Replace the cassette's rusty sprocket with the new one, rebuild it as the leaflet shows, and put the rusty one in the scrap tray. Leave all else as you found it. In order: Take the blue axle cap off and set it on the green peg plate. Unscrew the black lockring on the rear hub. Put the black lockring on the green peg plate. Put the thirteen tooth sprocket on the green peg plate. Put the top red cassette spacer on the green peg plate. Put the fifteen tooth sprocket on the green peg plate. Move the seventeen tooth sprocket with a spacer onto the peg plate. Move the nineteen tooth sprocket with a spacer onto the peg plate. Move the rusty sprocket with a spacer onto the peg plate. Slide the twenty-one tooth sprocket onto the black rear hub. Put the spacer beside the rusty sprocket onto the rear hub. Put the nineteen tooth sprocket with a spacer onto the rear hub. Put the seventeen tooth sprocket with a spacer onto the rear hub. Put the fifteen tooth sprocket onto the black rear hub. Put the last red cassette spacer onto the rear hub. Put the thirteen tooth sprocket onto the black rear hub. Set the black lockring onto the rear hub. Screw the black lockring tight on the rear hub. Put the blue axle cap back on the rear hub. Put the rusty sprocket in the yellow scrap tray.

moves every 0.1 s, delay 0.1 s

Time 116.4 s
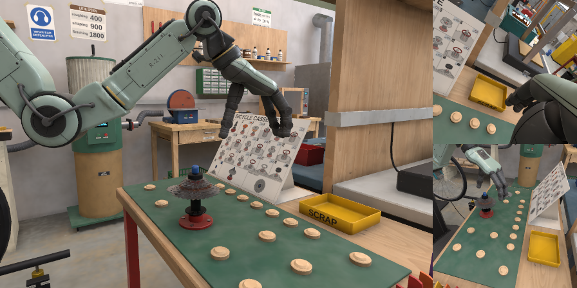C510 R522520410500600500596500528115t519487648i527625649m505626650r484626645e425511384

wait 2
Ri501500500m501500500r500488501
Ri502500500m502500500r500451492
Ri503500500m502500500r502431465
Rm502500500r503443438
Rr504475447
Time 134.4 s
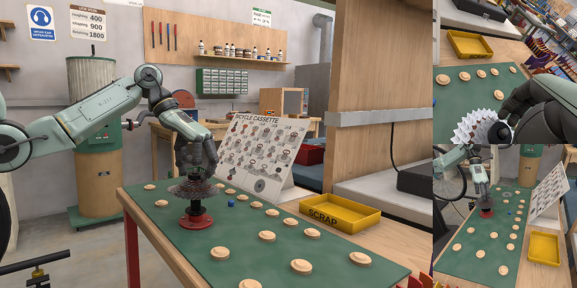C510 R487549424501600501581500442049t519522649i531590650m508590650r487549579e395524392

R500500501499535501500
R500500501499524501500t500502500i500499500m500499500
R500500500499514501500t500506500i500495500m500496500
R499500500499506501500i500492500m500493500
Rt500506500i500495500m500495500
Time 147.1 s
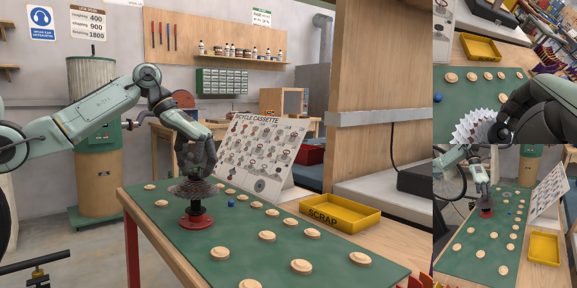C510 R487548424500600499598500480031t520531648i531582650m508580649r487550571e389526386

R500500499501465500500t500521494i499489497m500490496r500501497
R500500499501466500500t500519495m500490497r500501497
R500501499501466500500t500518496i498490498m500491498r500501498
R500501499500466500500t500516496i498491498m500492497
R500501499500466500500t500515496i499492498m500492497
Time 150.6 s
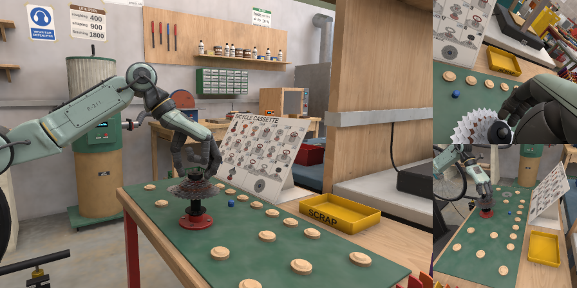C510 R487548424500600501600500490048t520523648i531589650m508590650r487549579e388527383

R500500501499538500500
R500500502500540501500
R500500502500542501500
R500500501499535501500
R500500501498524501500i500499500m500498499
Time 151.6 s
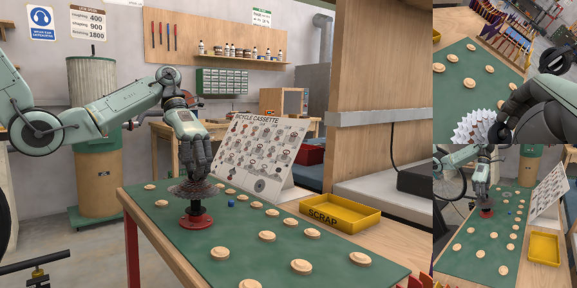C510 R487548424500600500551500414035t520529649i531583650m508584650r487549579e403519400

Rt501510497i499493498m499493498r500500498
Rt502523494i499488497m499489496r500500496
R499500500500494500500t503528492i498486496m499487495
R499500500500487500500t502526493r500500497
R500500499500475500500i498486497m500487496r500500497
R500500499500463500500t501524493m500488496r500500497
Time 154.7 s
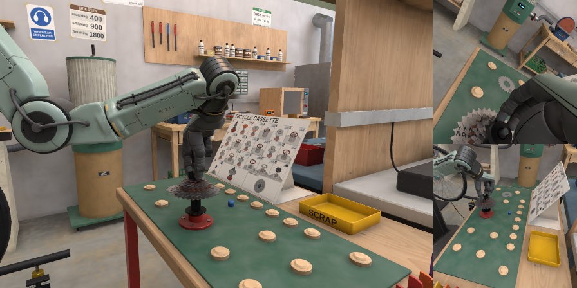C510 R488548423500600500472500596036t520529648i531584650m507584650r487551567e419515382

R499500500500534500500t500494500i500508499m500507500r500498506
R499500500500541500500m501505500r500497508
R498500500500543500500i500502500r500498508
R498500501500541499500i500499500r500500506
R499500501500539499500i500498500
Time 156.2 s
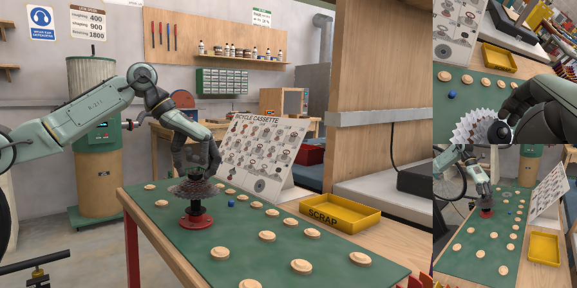C510 R487548423500600500599500483048t520523648i531590650m508590650r487548579e388526385

R500500502500540501500
R500500502499541501500
R501500501499535501500
R500500501499524501500m500499500
R500499501499514501500t500503500i500496500m500496500
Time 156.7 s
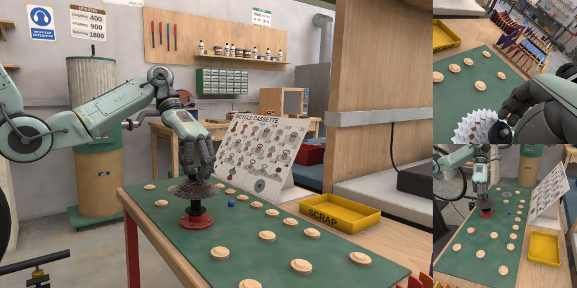C510 R488548424501600501559500419048t520523648i531590650m508590650r487548579e401520398

R500499500499506501500t500507500i500493500m500492500
Rt500509500i500490500m500495500
Rt500503500i500495500m500495500
Rt500499500i499500500m500499500
Rt501511497i499495498m499494498r500500498
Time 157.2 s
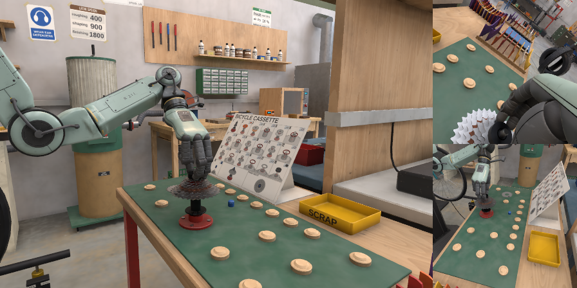C510 R488548424500600500551500414036t520528649i531583650m508583650r487548579e403519400

Rt502523494i499489497m499490496r500500496
R499500500500495500500t503529491i499486496m499487495
R499500500500487500500r500500496
R500500499500475500500t502527492i498485497m500487496r500500497
R500500499500464500500t501526492i498485496r500500497
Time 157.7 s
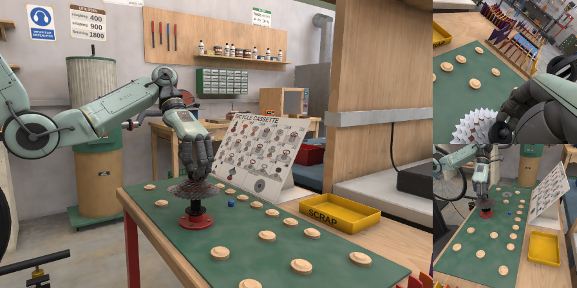C510 R487548424500600500568500427031t521531648i531582650m507581649r487548574e399522396

R500500499501459500500t501525492m500488496r500501497
R500500499501459500500t501523493i498487496m500490496r500501497
R499500499500461500500t500521494i498489497m500491497r500501497
R499500499500464499500t500520495m500492497r500501497
R500500499501465499500t500519495
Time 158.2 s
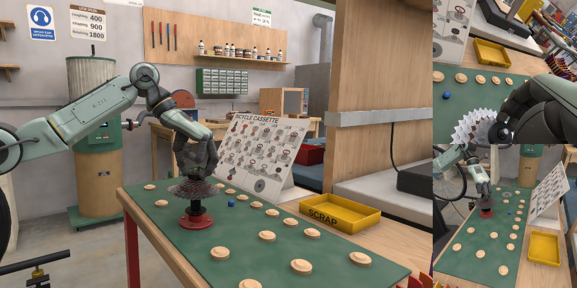C510 R487548424500600499600500494031t521531648i531582650m508581649r487550569e388527384

R500500499501465500500i499489497r500502499
R500501499501466500500t500519495
R500501499501466500500
R500500499500466501500
R500501499500466501500
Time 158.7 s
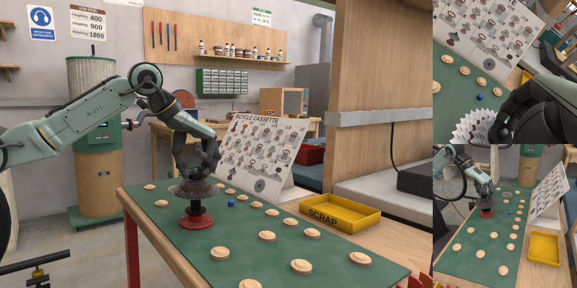C510 R488548424500600499582500557031t521531648i531582650m508581649r487552568e391526380

R500501499501464501500
R500501499500462501500t499520495
R501501499500460501500
R501501499500458501500
R501501499500457501500
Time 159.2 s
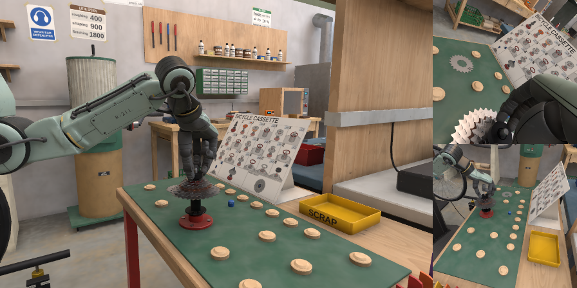C510 R488548424501600500529500596031t520531648i531582649m508581649r487552568e403523379

R501501499500457501500
R501501500500463501500
R501501500500474502500t500518495
R500500500499485502500t500509498i499495499m500496499
R500501499499494501500t500501500i500501500m500500501
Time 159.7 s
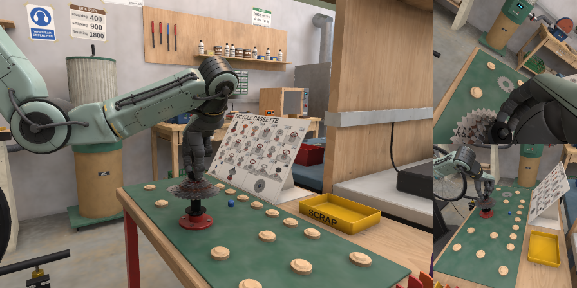C510 R488548424500600500464500593032t520531648i531582649m508581649r487552568e422513383

R500501499500500500500t500499500m500501500
R500501499500504500500
R500501499499509501500t500499500i500501500m500501499
R500501499499514501500t500499500m500501500
R500500500500523500500t500494500i500505500m500505500r500499501
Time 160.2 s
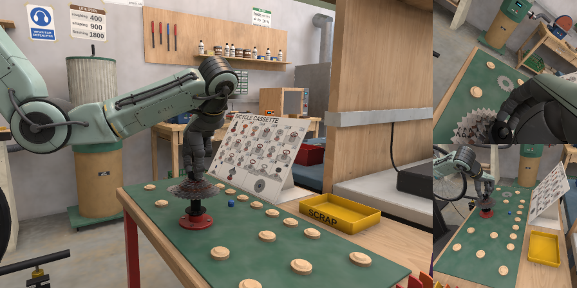C510 R488548423500600500472500596036t520529648i531585650m508584649r487552568e421514382

R499500500500535500500t500494500i500506500m500507500r500498506
R498500499500541500500i499504500m500505500r500497508
R498500500500543499500i499501500r500498508
R499500501500541499500t500499500r500499505
R499500501500539499500r500500503
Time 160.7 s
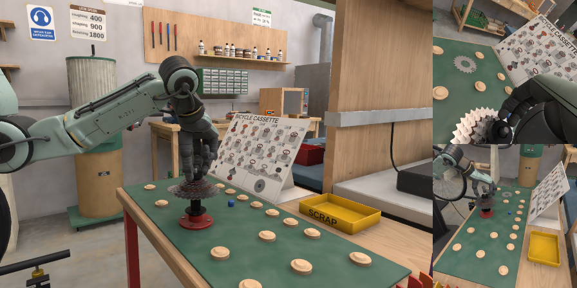C510 R488548423499600500548501588048t520523648i531590650m508590650r487548578e400524379

R499500501500537499500r500500502
R499500501500536499500
R499500501500535499500
R499500501500534499500
R500500501499534500500
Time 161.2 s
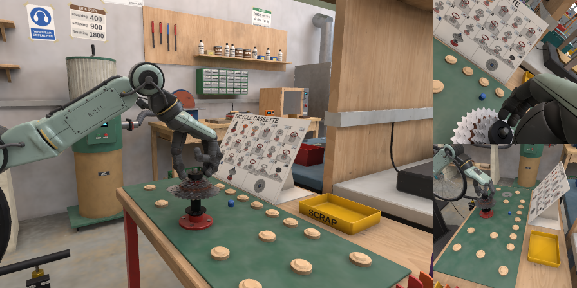C510 R487548423500600501593500537048t520523648i530590650m508590650r487548579e388527381

R500500501499534500500
R500500501500535499500
R500500501499536500500
R500500502499537501500
R500500502499538500500
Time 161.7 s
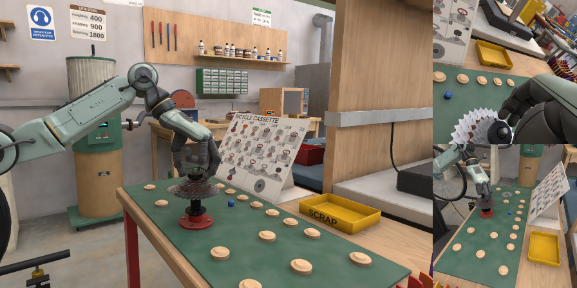C510 R487548424500600501595500469048t520523648i530590650m508590650r487548579e390526387

R500500502499540500500
R500500502499542501500
R500499501499535501500
R500499501499524501500
R500500501500514501500t500503500i500497500m500496500
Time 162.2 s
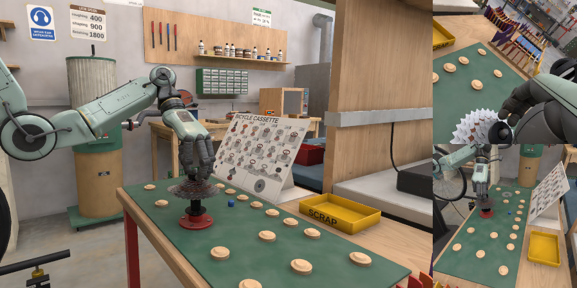C510 R487548424500600500556500417048t520523648i530590650m508590650r487548579e402520398

Rt500507500i500493500m500493500
R500499499500501500500t500509500i500490500m500490500
Rt500504500i500499500m500499500
R500500500t501512497i499495499m500495498r500501497
Rt502523493i499490497m500491496r500500496
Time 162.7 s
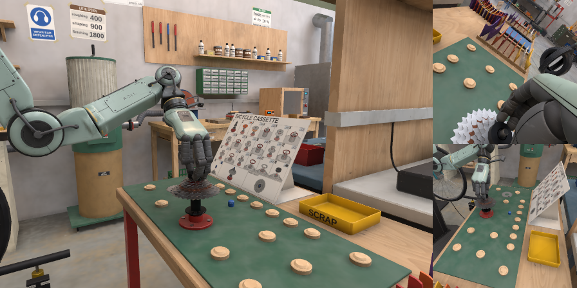C510 R487548424500600501551500414034t520530648i530583650m508583649r487549579e403519399

Rt502527492i499487497m500488496
R500500499499495500500r500500497
R500500499500487500500t502527492i498486497m500487496r500500497
R500500499500475500500t502526492r500500497
R500500499500464500500t502525492i498487496m499488496r500501497
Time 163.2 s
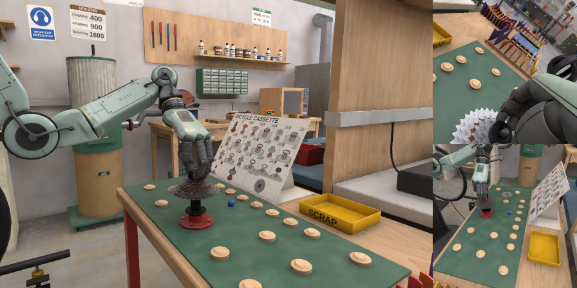C510 R487548424500600500563500423030t520532648i531582650m508581649r487549573e401521398

R500500499500459500500t502523493i499489497m499490497r500501497
R500500499500459500500t501521494i499490497m500491497r500501497
R500500499501461500500r500501497
R500500499501463500500t501520495
R500500499501465499500m500492497r500501498
